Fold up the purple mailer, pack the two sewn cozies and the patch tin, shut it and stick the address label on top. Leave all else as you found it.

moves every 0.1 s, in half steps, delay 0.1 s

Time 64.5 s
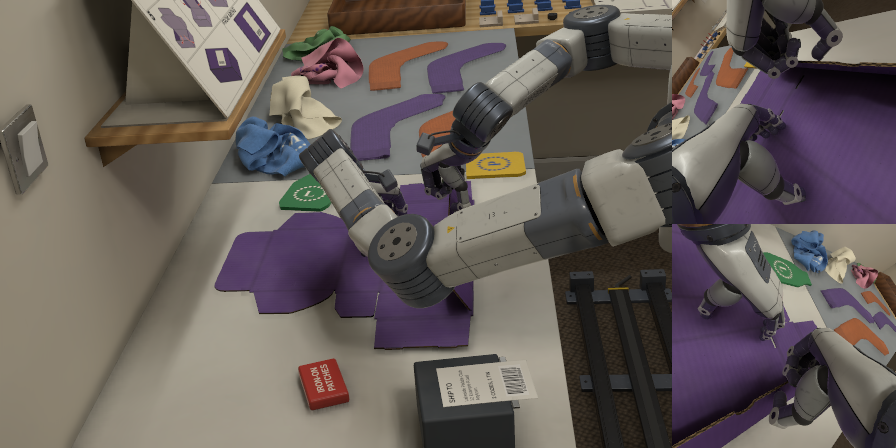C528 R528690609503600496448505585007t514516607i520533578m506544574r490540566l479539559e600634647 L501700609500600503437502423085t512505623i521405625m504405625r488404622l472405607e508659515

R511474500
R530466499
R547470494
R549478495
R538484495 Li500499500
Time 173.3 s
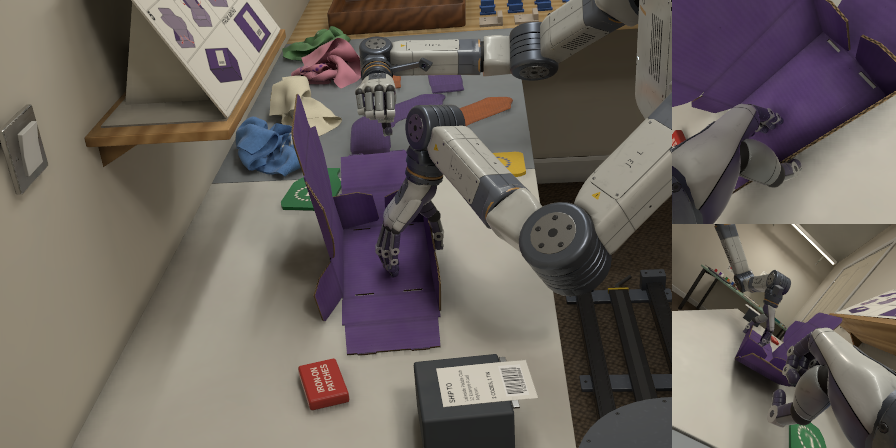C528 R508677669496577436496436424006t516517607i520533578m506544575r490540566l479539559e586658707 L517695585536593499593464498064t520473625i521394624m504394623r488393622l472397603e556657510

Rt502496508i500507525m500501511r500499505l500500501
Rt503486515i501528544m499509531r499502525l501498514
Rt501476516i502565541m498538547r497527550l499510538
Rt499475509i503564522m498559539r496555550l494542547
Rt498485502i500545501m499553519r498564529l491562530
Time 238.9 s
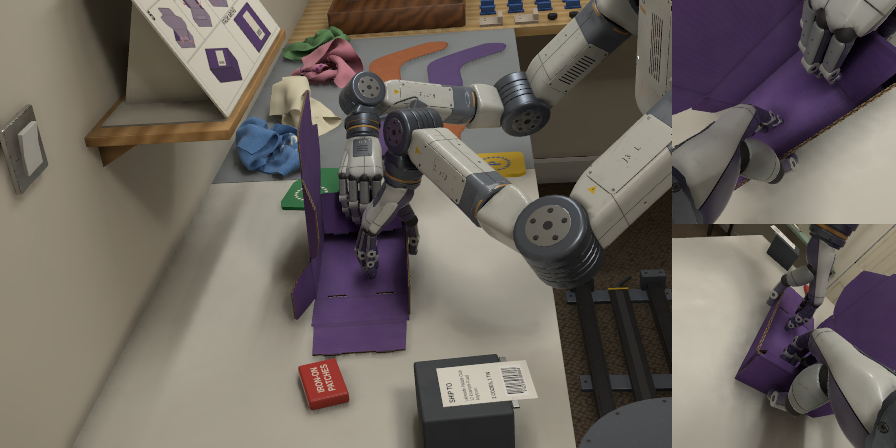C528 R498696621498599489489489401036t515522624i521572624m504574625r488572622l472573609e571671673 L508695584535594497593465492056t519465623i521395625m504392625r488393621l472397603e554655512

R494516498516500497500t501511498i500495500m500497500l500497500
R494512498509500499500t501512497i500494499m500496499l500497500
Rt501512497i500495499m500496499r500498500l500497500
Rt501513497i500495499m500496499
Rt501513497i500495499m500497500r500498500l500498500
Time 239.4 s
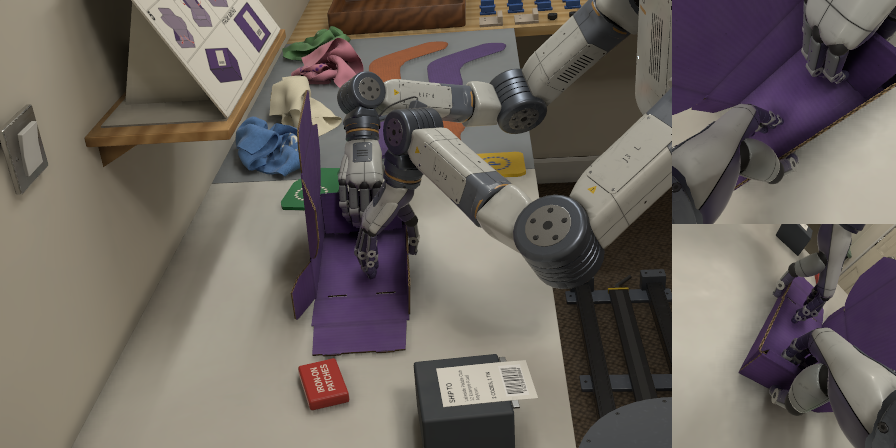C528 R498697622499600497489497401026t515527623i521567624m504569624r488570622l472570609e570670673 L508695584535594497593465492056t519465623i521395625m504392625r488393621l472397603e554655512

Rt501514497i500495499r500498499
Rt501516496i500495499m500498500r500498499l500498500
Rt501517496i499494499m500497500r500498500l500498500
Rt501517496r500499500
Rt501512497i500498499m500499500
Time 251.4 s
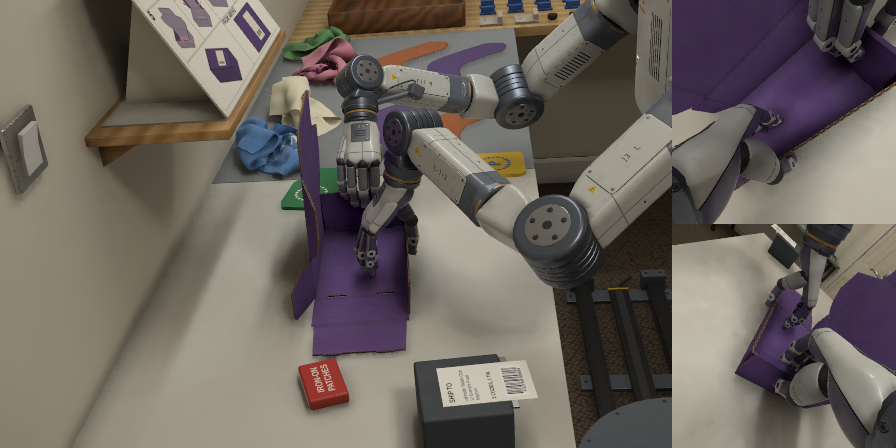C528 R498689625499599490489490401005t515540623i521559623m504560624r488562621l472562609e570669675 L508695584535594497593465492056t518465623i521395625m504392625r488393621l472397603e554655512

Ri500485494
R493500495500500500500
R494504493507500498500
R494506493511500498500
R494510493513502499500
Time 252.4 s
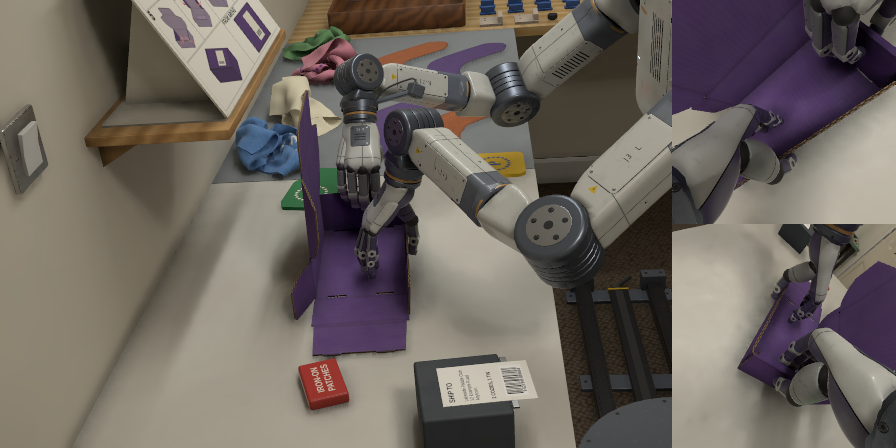C528 R498690624499600505489505401003t515540623i521558623m504559623r488560620l473560609e567667674 L508695584535594497593465492056t518464623i521395625m504391625r488393621l472397603e554655512

R494526493510500497500i499487495m500495499
R495526496t505534481i499486494m500493497l500499500 Lt499499499
hold
hold
R495524496500500504500t505532483i499488495m501495498l500501500
R497520497498500512500t504528485i499490496m501496498r500499500
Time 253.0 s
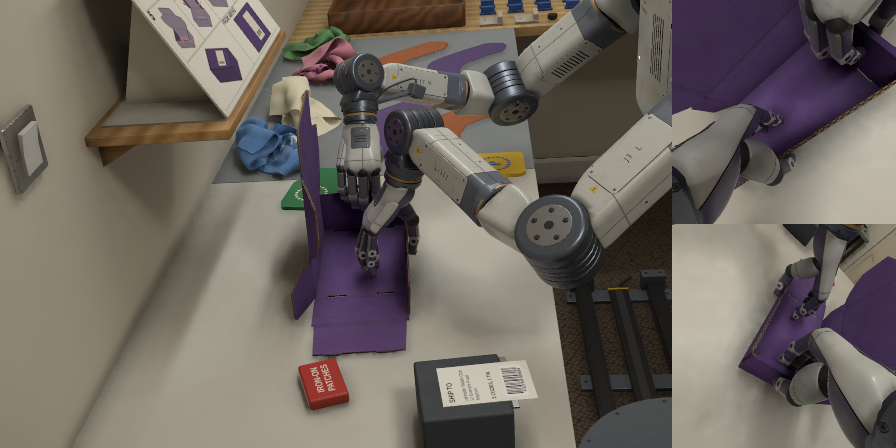C528 R498690624498600510489509401003t515540623i521557623m504558623r488560620l473559609e567666674 L508695584535594497593465492055t518463622i521395625m504391625r488393621l472397603e554656512

R499516497497498518500t503525488i499492497m500497499 Lt499499499
R497514497497498520500t503523489i499493497m500497499
R497510497496498522500t503521491i499493498
R497508497496498522500t503520491 Lt500498499
R497504497496498522500t502519492i500494498
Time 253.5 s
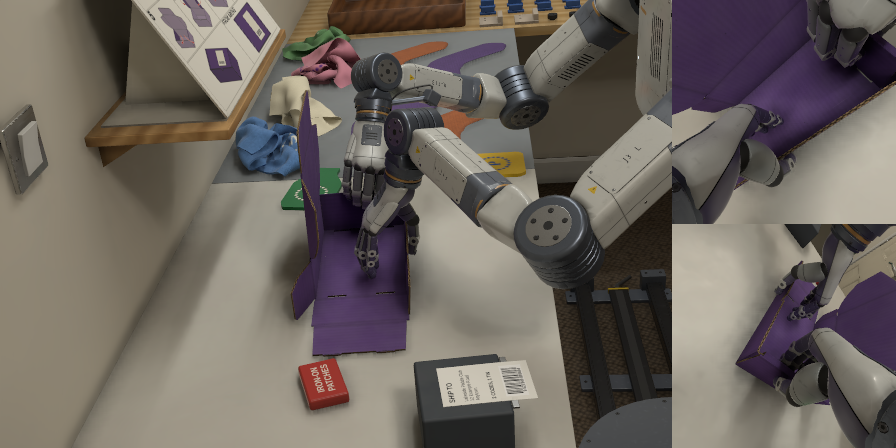C528 R498690624480598506489504401004t515540623i521558623m504560624r488560621l473560609e574671678 L508695584535594497593465492056t517464621i521395625m504391625r488393621l472397603e554656512

R495502496496498522500r500499500
R495498496498498523500t502518493
R495496496498498523500
Ri499494498
R495498496498498506500t501519492i499493498
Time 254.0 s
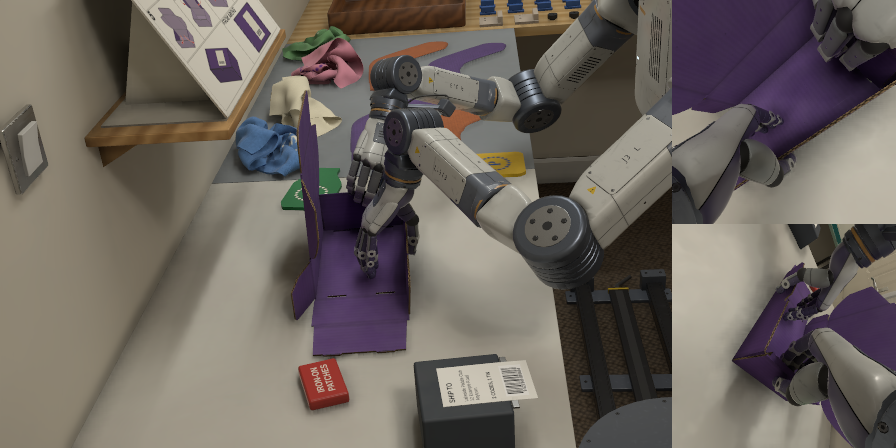C528 R498689624464593504491501400005t516539623i521558623m504560624r488560621l473560609e580674681 L508695584535594497593465492056t517464621i521395625m504391625r488393621l472397603e554656512

hold
hold
Rl502492498
hold
Rl502492497
Rl503493497
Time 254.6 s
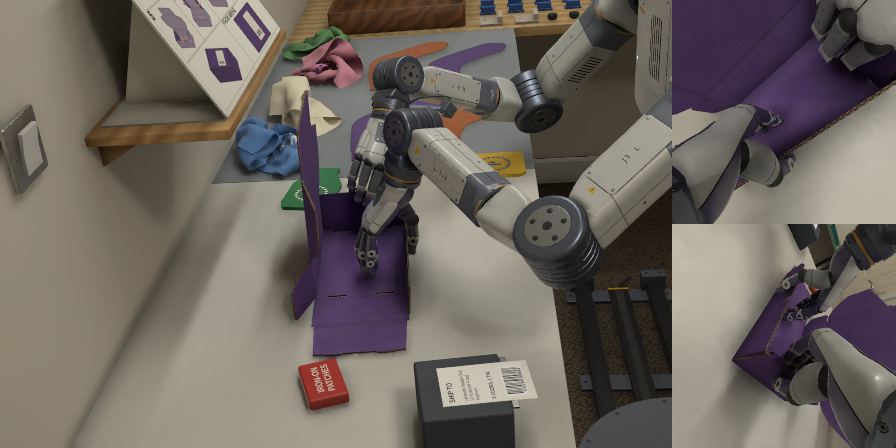C528 R498689624463593504491500400005t516539623i521559624m504560624r488560621l474553607e580674681 L508695584535594497593465492056t517464621i521395625m504391625r488393621l472397603e554655512

Rl503493497
Rl503493496
hold
hold
hold
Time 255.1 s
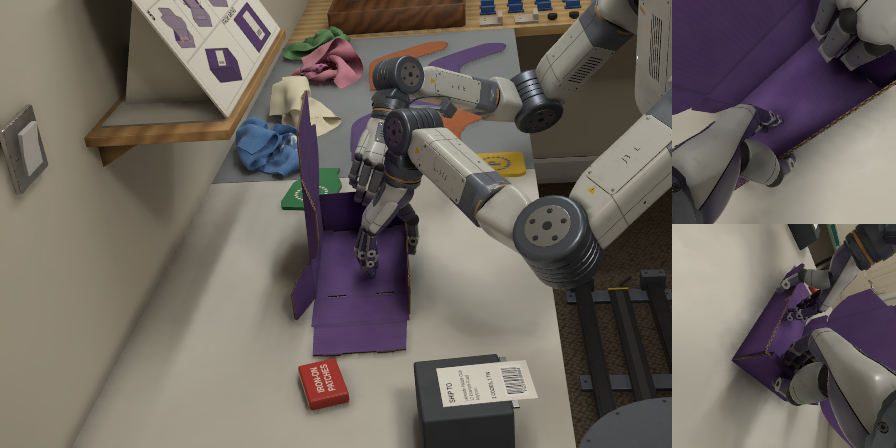C528 R498689624463593504491500400005t516539623i521558624m504560624r488560621l478544602e580674681 L508695584535594497593465492056t517464621i521395625m504391625r488393621l472397603e554656512

Rl498504502
hold
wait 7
R493504495
R493510495498500499500
R493516495499500497500
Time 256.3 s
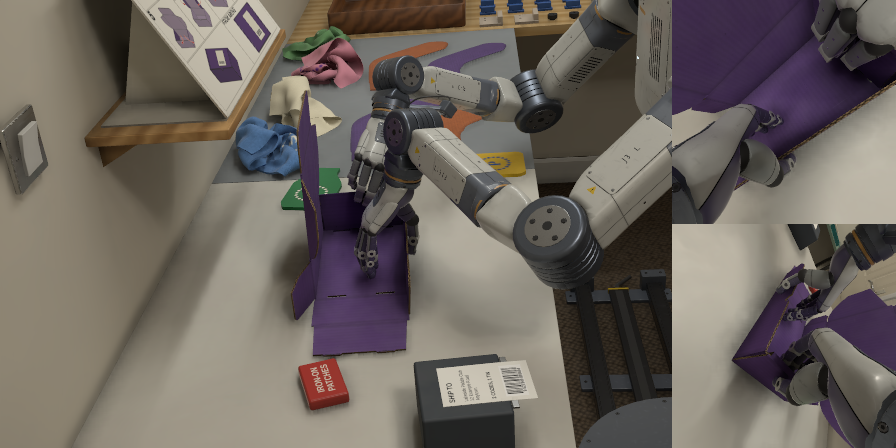C528 R498689624463593503491500400005t516539623i521558624m504559624r488560621l476548604e580674681 L508695584535594497593465492056t517464621i521395625m504391625r488393621l472397603e554656512

R493518497500500496500
R493522497500500494500
R493526497501500492500
R493528497501500492500
R491530496501500492500
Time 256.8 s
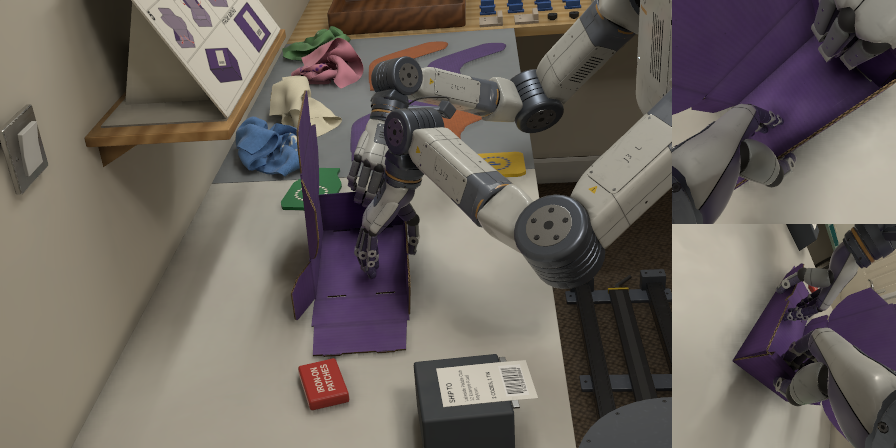C528 R498690624465594503491500400004t515540623i521558624m504559623r488560621l476548604e579674681 L509695584535594497593465492055t517463621i521395625m504390625r488393621l472397603e554656512

R491532496
Rl501502501
Rl500503502
R493530497
Rl500504502 Lt499499499
Rl499508503
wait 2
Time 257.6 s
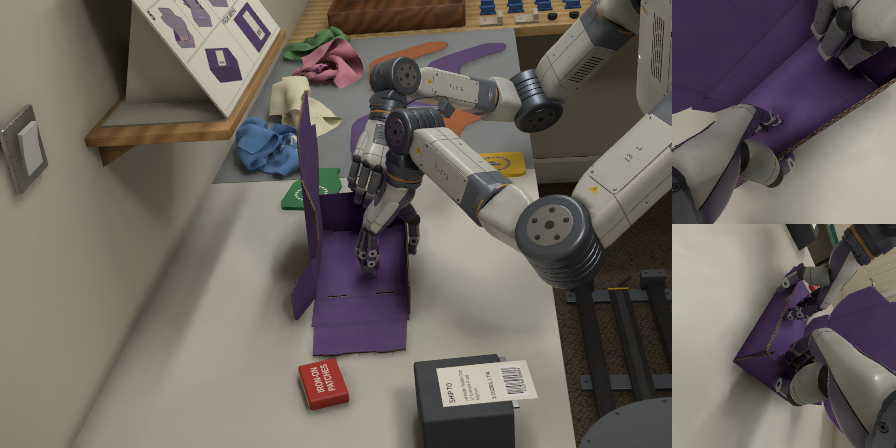C528 R498690624466594503491499400004t514540623i521558624m504559623r488560621l476548604e579674680 L509695584535594497593465492055t517463620i521395625m504390625r488393621l472397603e554656512

hold
Rl498507503 Lt499498499
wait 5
R491532495501498492500
R491536495502498490500
R491538495500498489500
R491542495500498487500
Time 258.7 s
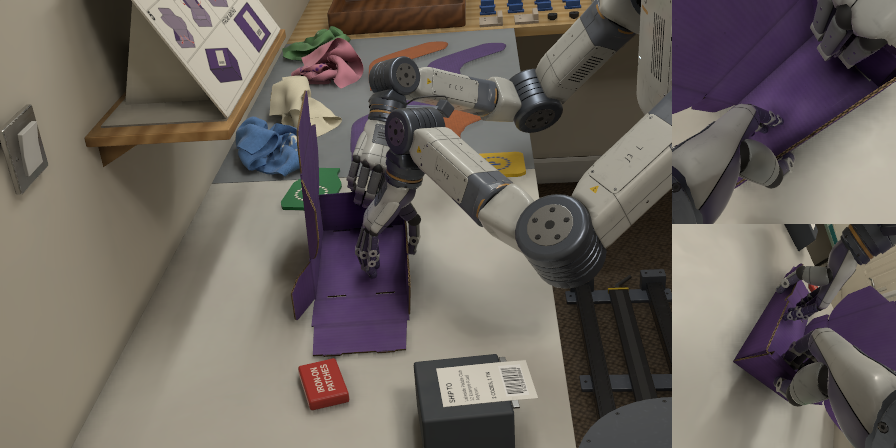C528 R498690624467594502491499400004t514540623i521558624m504559623r488561621l476548603e579674680 L509695584535594497593465492055t516462620i521395625m504389624r488393621l472397603e554656512

Rl500504502
Rl500506503
Rl500507503
hold
Rl499507503
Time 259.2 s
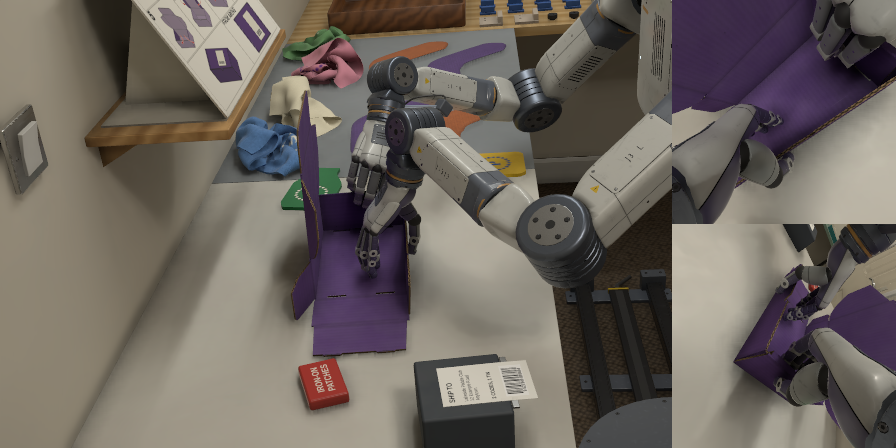C528 R498690624468595501491499400004t514540623i521558624m504559623r488560621l475548603e578674680 L509695584535594497593465492055t516462620i521395625m504389624r488393621l472397603e554656512

hold
hold
R491530495503498497500
R493518495504498501500
R493508495502498505500l501503502
R494498493501498509500l501503502
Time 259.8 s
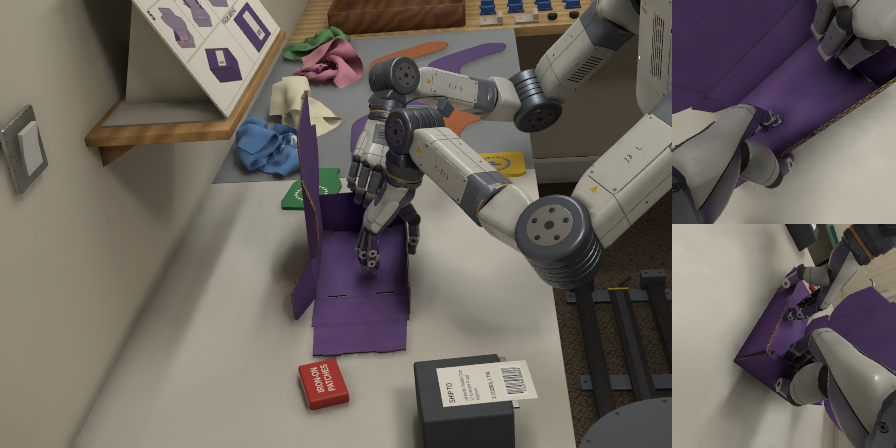C528 R498690624466594502491499400004t515540623i521559624m504560624r488561621l475550604e579674681 L509695584535594497593465492055t516463620i521395625m504390625r488393621l472397603e554656512

R494496493502498507500l500503502
R494494493l500504502
R493494495499500502500l499504502
R493496495499500502500
hold
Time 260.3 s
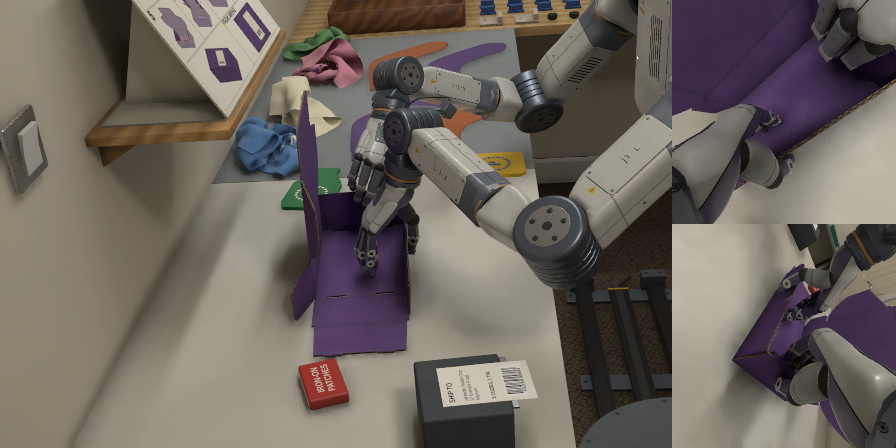C528 R498689624462592503492500400004t515540623i521559624m504560624r488561621l475552606e580675681 L508695584535594497593465493055t516463620i521395625m504391625r488393621l472397603e554656511

hold
hold
Rl499504502
Rl499505502
Rl499506502
Rl498507502
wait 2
R496496494l501498500
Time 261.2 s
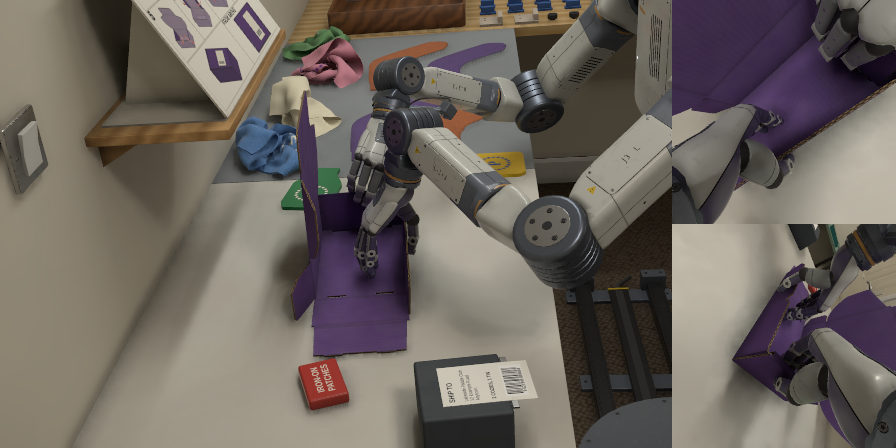C528 R498689624462592503492500400005t515540623i521559624m504560624r488561621l473558608e580675681 L508695584535594497593465493055t516464620i521395625m504391625r488393621l472397603e554655512

Rl502496499
hold
hold
R495502496499500497500
R493510495500500496500
R495514496500500496500
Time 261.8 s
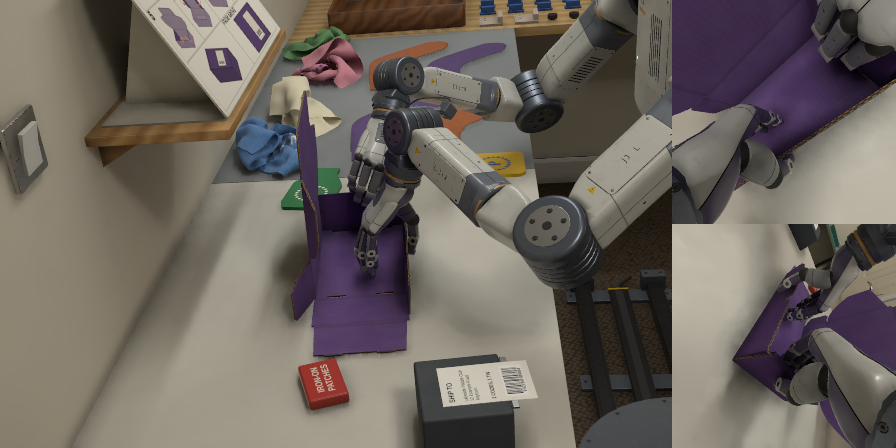C528 R498689624462593503492500400005t515540623i521559624m504560624r488561621l475554607e580674681 L508695584535594497593465493055t516463620i521395625m504391625r488393621l472397603e554655512

R496518494500500494500
R497524497498500493500l500499500
R497528497499500491500
R497532497500500489500i500494498m500497499
R497536497
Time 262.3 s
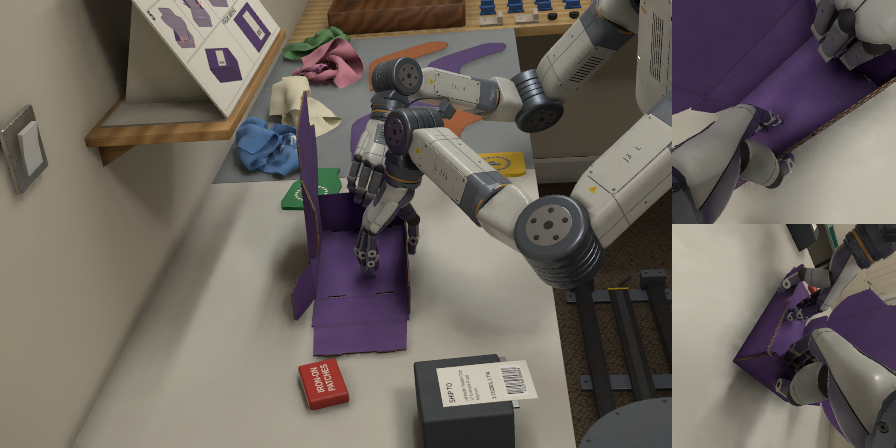C528 R498690624464593502492499400004t514539623i521558624m504559624r488560621l474554607e580674681 L509695584535594497593465492055t516463620i521395625m504389624r488393621l472397603e554655512

R497538497500500487500i500494498
R497540497500500487500
R497540497500500487500
hold
hold
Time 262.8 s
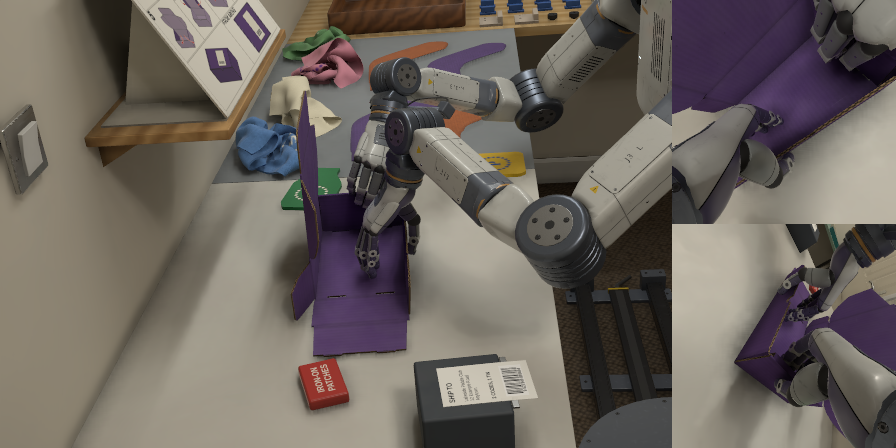C528 R498690624466594502492499400005t512539623i521558624m504559624r488560621l473554607e579674681 L509695584535594497593465492055t516462620i521395625m504389624r488393621l472397603e554656512

hold
R494530498t504515494i500495498m500498499
R493522497t501505499i500498500m500499500l501500500
R490516498501500492500t500499500i500501500m500501500r500501500l500501500
R490512498t500497500i500503500m500503500r500504500l499503500
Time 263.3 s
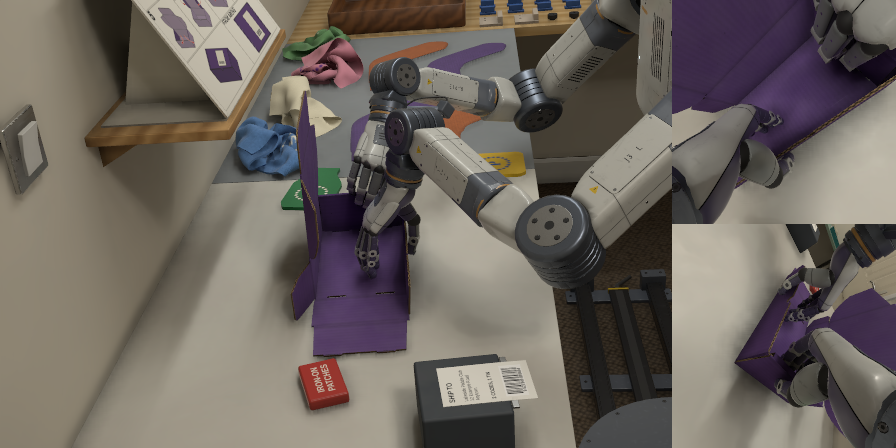C528 R498690624467594502492499400005t512538623i521558624m504559624r488560621l473554607e579674681 L509695584535594497593465492055t516462620i521395625m504389624r488393621l472397603e554656512

R487508500499500491500t500496500i500506500m500506500r500506500l499504501
R487506500498502489500t502489500i500511501m500508501r500508500l499513502
R489502500499502491500t503487500i500507501r500506501l500514502
Rt502491501i500504501m500504501l499512502
Rt501497501l501506501
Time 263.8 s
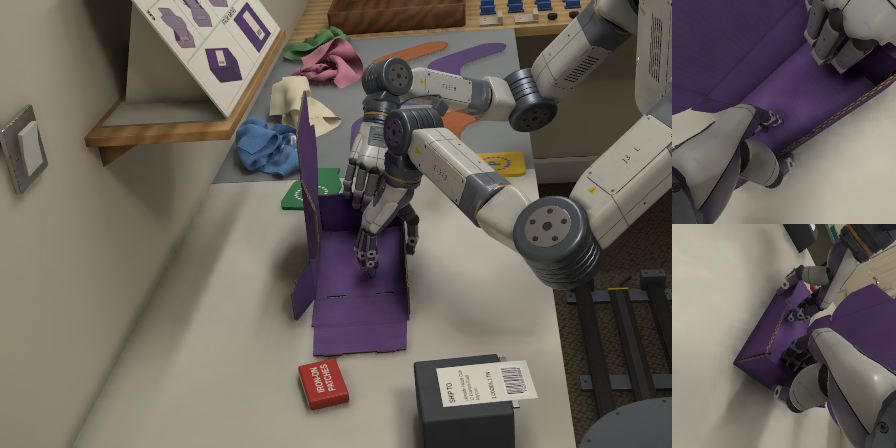C528 R497690624472596502492499400027t514525624i521568625m504567625r488568621l471568609e577673680 L508695584535594497593465492054t516462620i521395625m504391625r488393621l472397603e554656512

Ri500501500l501502500
hold
R492490499499500485500m500501500r499500500
R485460499497500458500
R488442508496502449500
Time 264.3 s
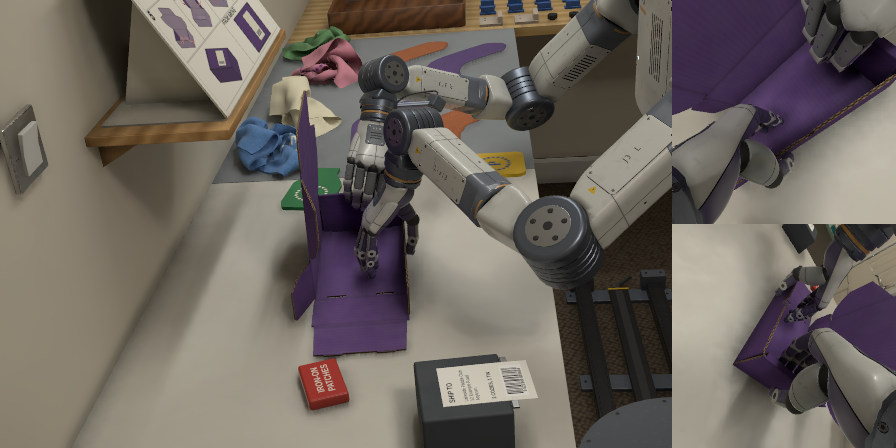C528 R497687624483599501492500400030t514524625i521569625m504569625r487569622l472571609e571669678 L508695584535594497593465492054t516462620i521395625m504390625r488393621l472397603e554656512

R503452527497502463500e462464494
R513476535
R509492522500500494500
R497502507
hold
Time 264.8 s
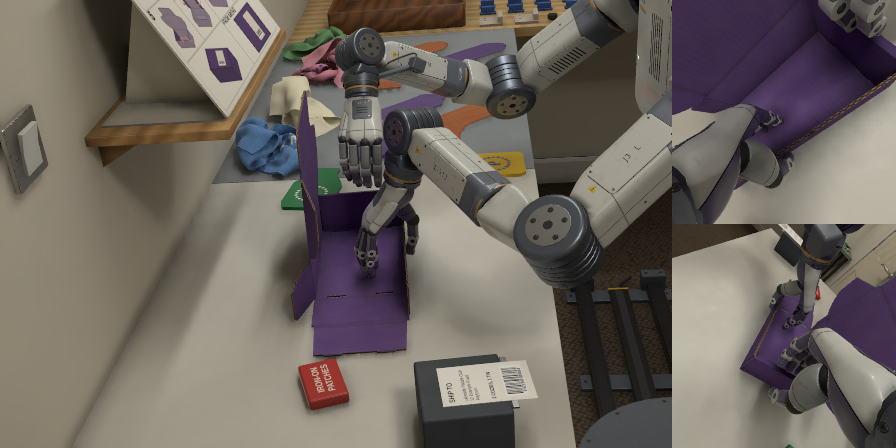C528 R500680629500600500491500400030t514524625i521569625m504569625r487569622l472571609e567664678 L508695584535594497593465492054t516462620i521395625m504391625r488393621l472397603e554655512

hold
R494512500
R494520500
R494528500
R494528500
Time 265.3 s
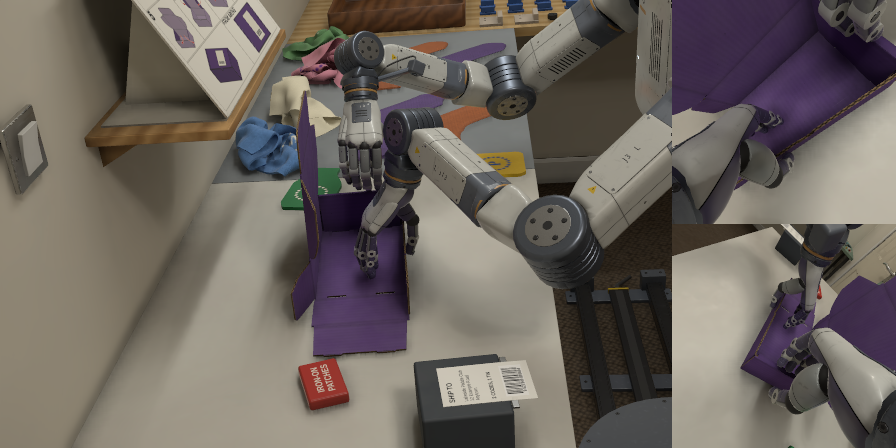C528 R500681628500600500491500400030t514524625i521569625m504569625r487569622l472571609e567665678 L508695584535594497593465492054t516462620i521395625m504391625r488393621l472397603e554655512

R495530502
R495534502
R494536504i500501501m500503504
R495538507
R495538507i500501501
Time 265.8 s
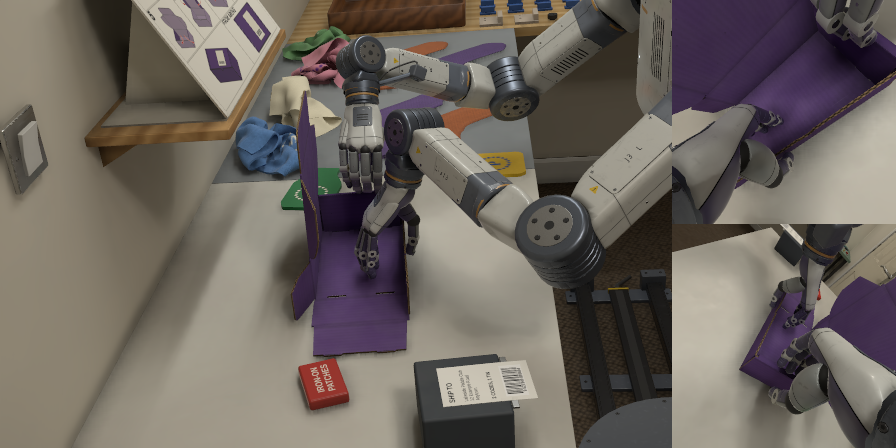C528 R499683627498600498491498400028t514524625i521569625m504565621r487569622l472571609e568666678 L509695584535594497593465492054t516461619i521395625m505389624r488393621l472397603e554655512

hold
Rm500506506
Rm499509508
hold
R496526511m499510508
R496506511m500512508
R500486522501510496500m500513508
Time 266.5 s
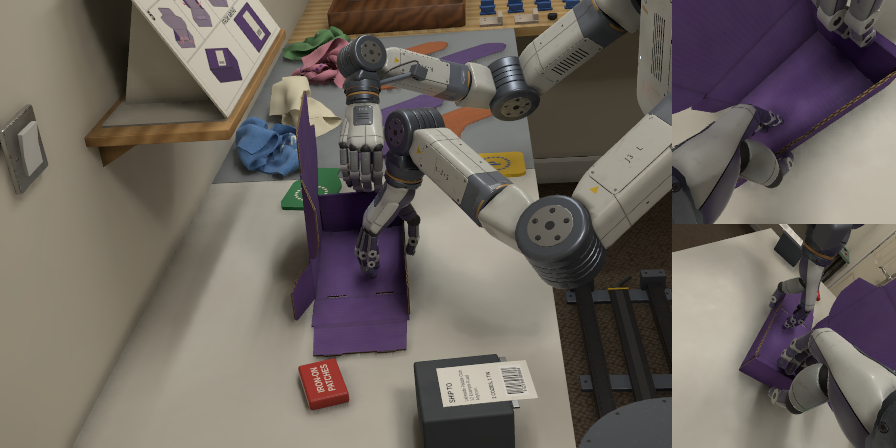C528 R500682628498600498491498400028t514524625i521569626m504566624r487569622l472571609e568666678 L509695584535594497593465492054t516461619i521395625m504389624r488393621l472397603e554655512

R509470538494524498500
R518458554487540501500m500507502e549522540 Lt500498499
R525454569482550504500m500496498e567530544
R526464567481550506500m500494496
R519472556485542505500m500493496
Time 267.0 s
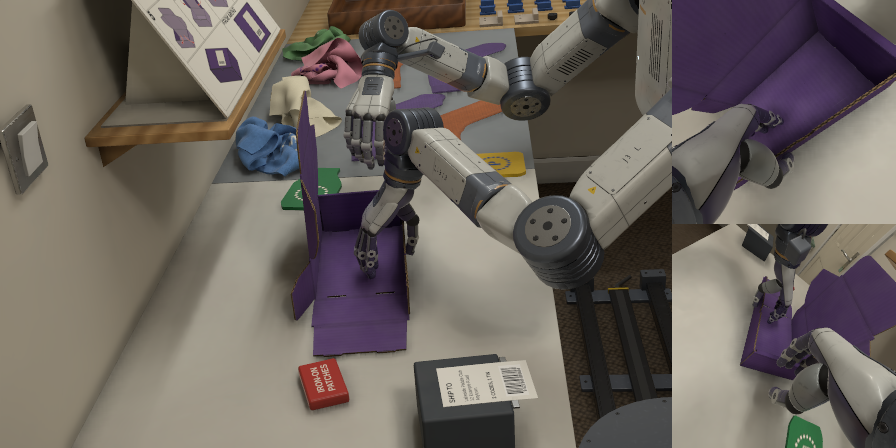C528 R505672641494599488460487409032t514524625i521569626m504574629r487569622l472571609e580671688 L508695584535594497593465492054t516462619i521395625m504390625r488393621l472397603e554655512

R510484536490528503500m500495497
R500496517
hold
hold
R494504500
hold
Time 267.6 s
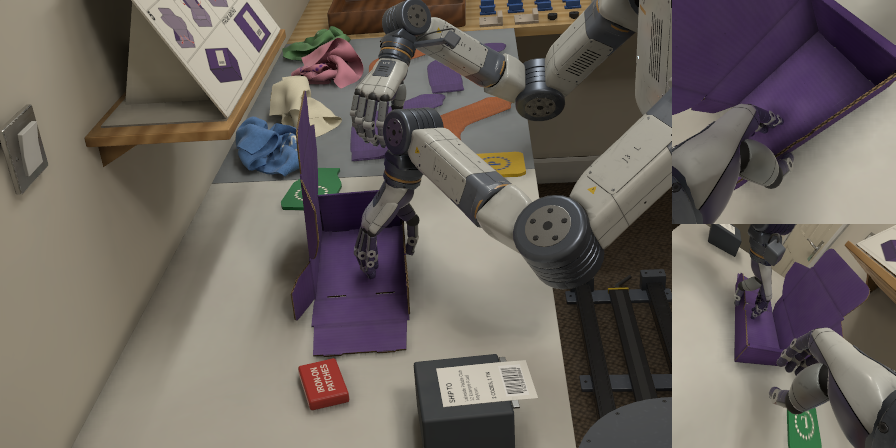C528 R507669645490598485449482416030t514524625i521569626m504569626r487569622l472571609e585672690 L508695584535594497593465492054t516462619i521395625m504390625r488393621l472397603e554655512

R495502496498498499500
R497500492496496500500
R497496486492492503500e503500503
R498494482490490505500e503498508
R501490479487488506500e505496510
R503486475483486504500e505498508
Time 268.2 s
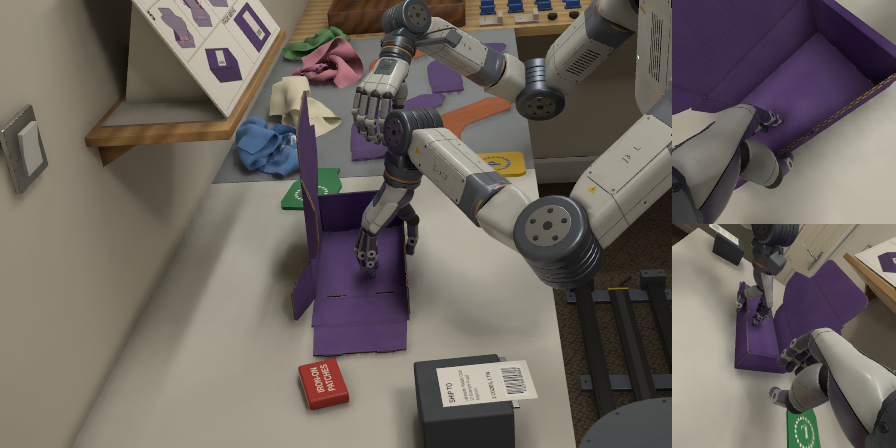C528 R508667642489597479455476414030t514524625i521569626m504569626r487569622l472571609e586672691 L508695584535594497593465492054t516462619i521395625m504390625r488393621l472397603e554655512

R504482472481484506500e505496508
R506478468478484507500e507496511
R510472467475482510500e508496514
R513466466473482509500e508496514
R515460467469482510500e510496514
